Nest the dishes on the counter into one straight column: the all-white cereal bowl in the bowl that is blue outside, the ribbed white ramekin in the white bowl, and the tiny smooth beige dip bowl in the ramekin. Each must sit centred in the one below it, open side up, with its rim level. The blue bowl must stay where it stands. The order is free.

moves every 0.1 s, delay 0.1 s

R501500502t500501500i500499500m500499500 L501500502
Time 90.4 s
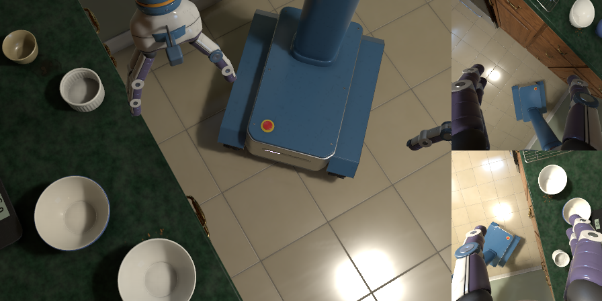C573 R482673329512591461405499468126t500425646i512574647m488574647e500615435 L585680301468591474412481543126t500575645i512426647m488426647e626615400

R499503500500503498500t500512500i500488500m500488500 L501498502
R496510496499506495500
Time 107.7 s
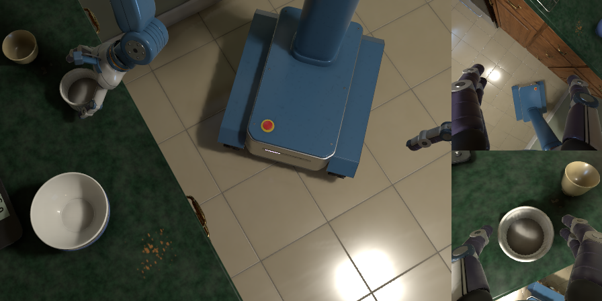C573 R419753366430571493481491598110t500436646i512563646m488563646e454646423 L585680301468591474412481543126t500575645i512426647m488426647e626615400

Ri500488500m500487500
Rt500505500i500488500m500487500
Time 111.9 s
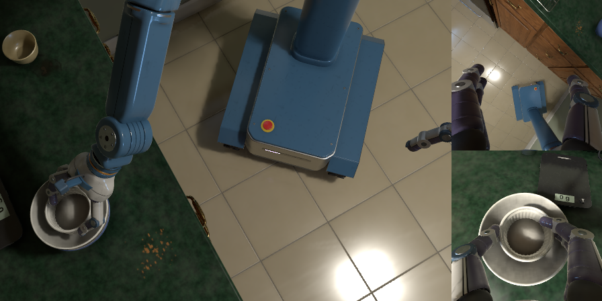C573 R423741296442572461437492577071t500450646i512527645m488549646e481653388 L584680301468591474412481543126t500575645i512426647m488426647e626615400

hold
R501500506
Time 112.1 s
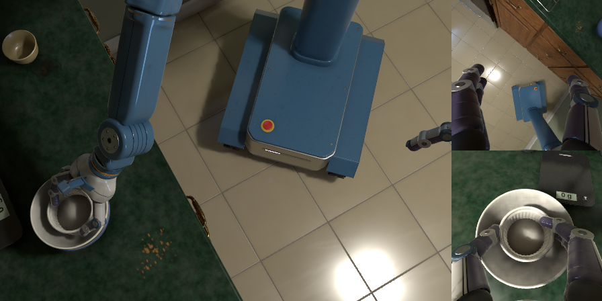C573 R423743296442572460437492577071t500450646i512527645m488549646e481654388 L585680301468591474412481543126t500575645i512426647m488426647e626615400

hold
Rt500513500m500481499
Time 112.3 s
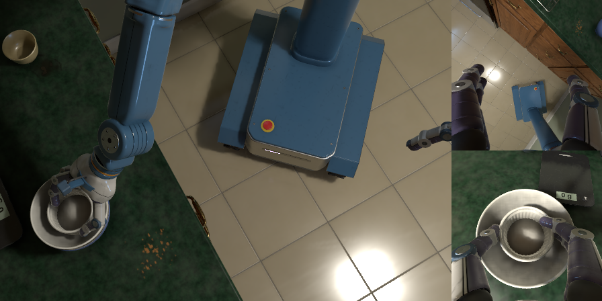C573 R423743296442572460437492577071t500450646i512527645m488549646e481654388 L585680301468591474412481543126t500575645i512426647m488426647e626615400

Rt500504500m500494500
Rt500499500i500501500m500501500
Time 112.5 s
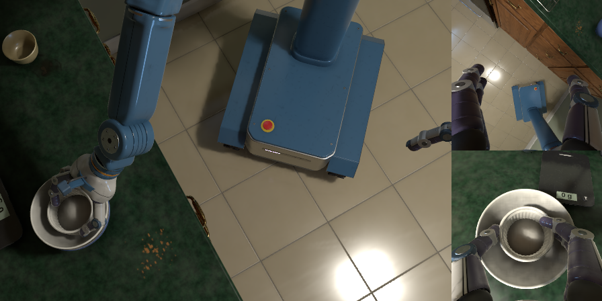C573 R423743296442572460437492577071t500450646i512527645m488549646e481654388 L585680301468591474412481543126t500575645i512426647m488426647e626615400

Rt500497500i500504500m500503500
Rt500495500i500506500m500505500
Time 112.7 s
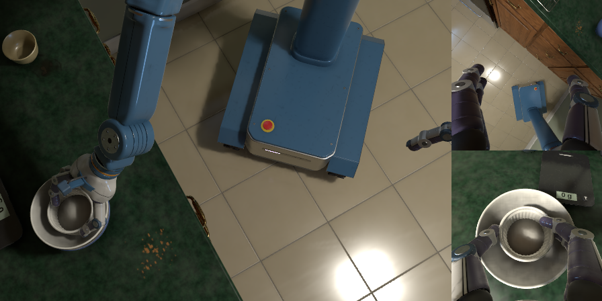C573 R423743296442572461437492577073t500449646i512527645m488550646e481654388 L585680301468591474412481543126t500575645i512426647m488426647e626615400

Rt500490500i500523501m500511500
Rt500493500i500523501
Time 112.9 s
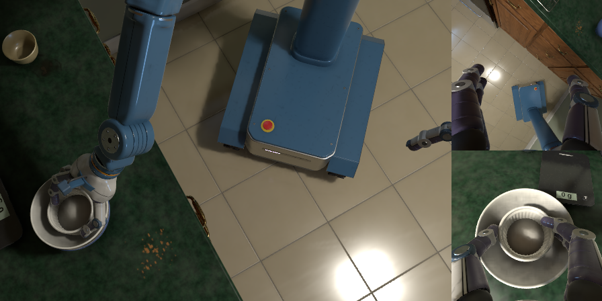C573 R423743296443572461437492577077t500447646i512530645m488552647e481654388 L585680301468591474412481543126t500575645i512426647m488426647e626615400

Rt500500499i500519501m500509500
Rt500500499i500509500m500508499
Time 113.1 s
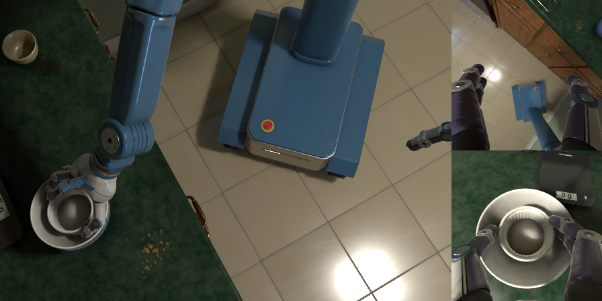C573 R423743296442572461437492577090t500444646i512546647m488555647e481654388 L585680301468591474412481543126t500575645i512426647m488426647e626615400

Rt500500499m500508498
R500499506
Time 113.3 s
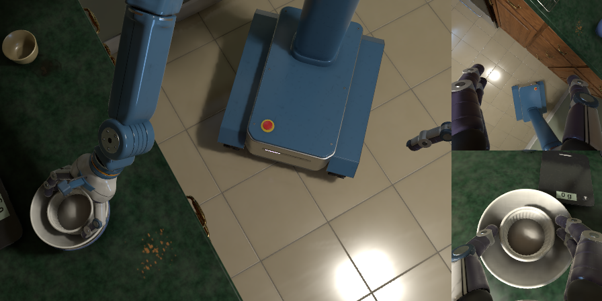C573 R423743296442572461437491577094t500445645i512553647m488558648e481654388 L585680301468591474412481543126t500575645i512426647m488426647e626615400

R501493506
R501485508m500505499
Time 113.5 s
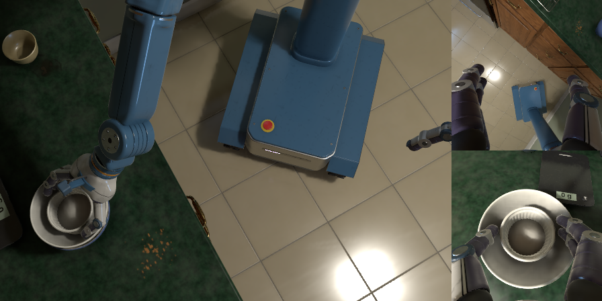C573 R423743296442572461437491577095t500445645i512554647m488560647e481654388 L585680301468591474412481543126t500575645i512426647m488426647e626615400

R500477514499502501500m500496500
R497475523500505501500
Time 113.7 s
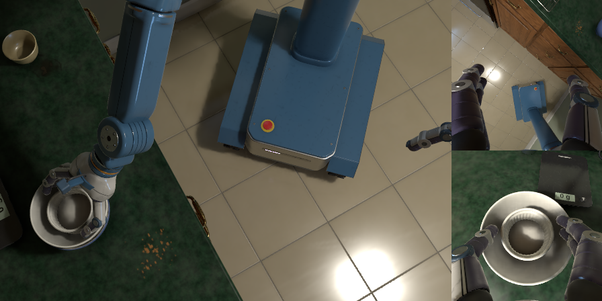C573 R423740297442572461437492577097t500444645i512554647m488563646e481652389 L585680301468591474412481543126t500575645i512426647m488426647e626615400

R490480536500509501500
R484487546500513501500t500501501m500499501
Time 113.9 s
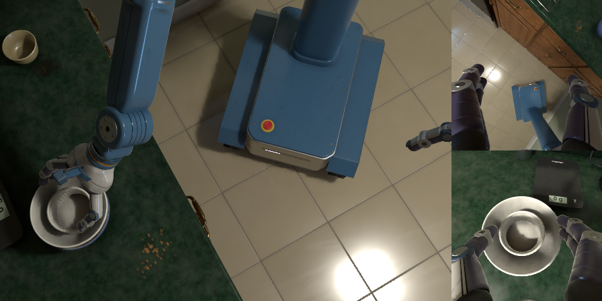C573 R423735301441571462439491579096t500444645i512554647m488559646e481648392 L585680301468591474412481543126t500575645i512426647m488426647e626615400

R480491551500515501500t500506501i500496500m500496501
R479494552501516501500t500500501i500500499m500497500
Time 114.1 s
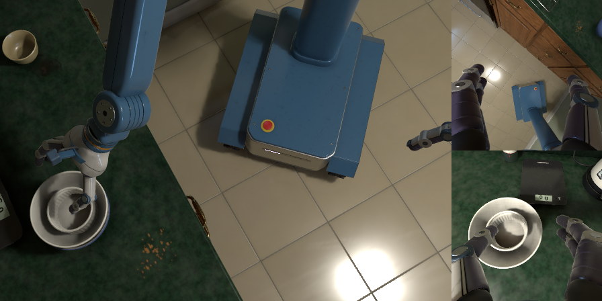C573 R419732310437571467446492584095t500444645i512554647m488558647e479643397 L585680301468591474412481543126t500575645i512426647m488426647e626615400

R479495554501516502500t500503500i500497500m500496500
R480496553501516502500t500497500i500502500m500499500
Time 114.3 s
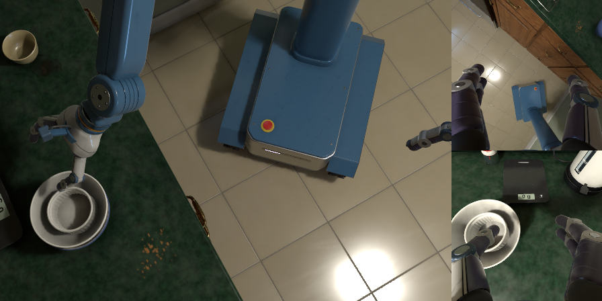C573 R415730320434571474456491589090t500447646i512552647m488556647e475640403 L585680301468591474412481543126t500575645i512426647m488426647e626615400

R479497554501516501500
R479499553501516501500
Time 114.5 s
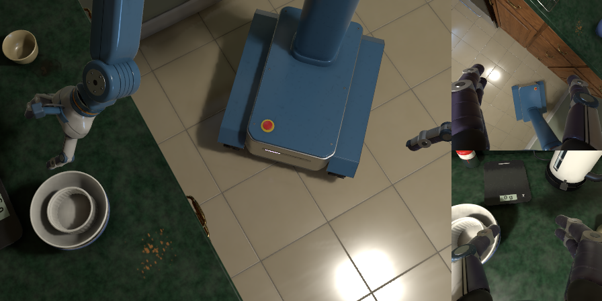C573 R411730331431570482466491594090t500447646i512552647m488554647e471639409 L585680301468591474412481543126t500575645i512426647m488426647e626615400

R478500555501517502500
R478502555501517502500
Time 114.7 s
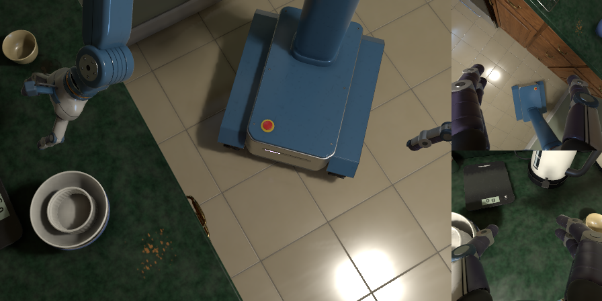C573 R407729342429570489476491597093t500445646i512554647m488555647e465638416 L585680301468591474412481543126t500575645i512426647m488426647e626615400

R479505554502516501500
R478508556502517501500
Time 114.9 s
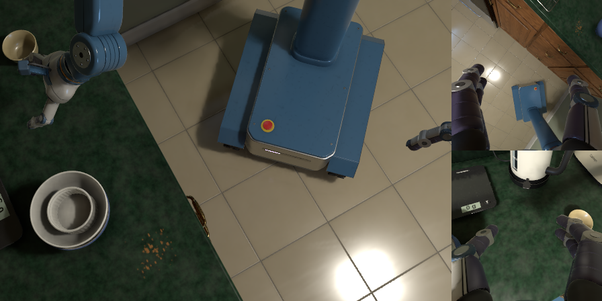C573 R402730352428569497488491599093t500445646i512554647m488555647e459640423 L585680301468591474412481543126t500575645i512426647m488426647e626615400

R478511555502517501500
R479515554502516501500
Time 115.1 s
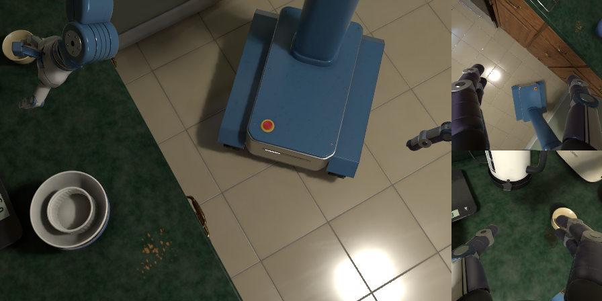C573 R398732363428569506499490600093t500444646i512554647m488555647e453644430 L585680301468591474412481543126t500575645i512426647m488426647e626615399

R481519551502516502500
R483521546501515502500
